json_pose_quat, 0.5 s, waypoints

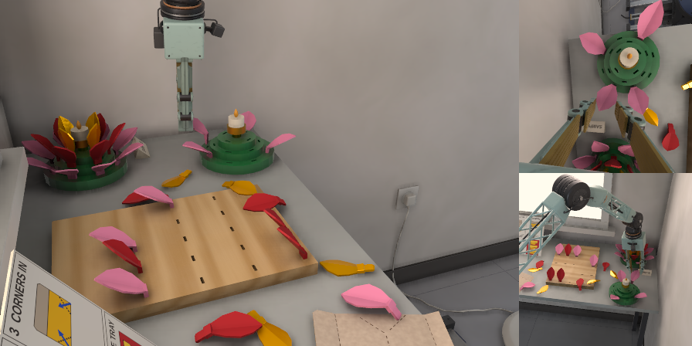R 983 -103 107, 12 -13 -98, -47 86 -17, 49. Base. Camera 465 843 506, 29 -84 -46, -94 -33 0
{"arm": {"position": [0.983, -0.103, 0.107], "rotation": [0.043, -0.250, 0.964, -0.078], "gripper": 0.049}, "base": [0.000, 0.000, 0.000]}

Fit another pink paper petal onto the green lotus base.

{"arm": {"position": [0.983, -0.102, 0.092]}}
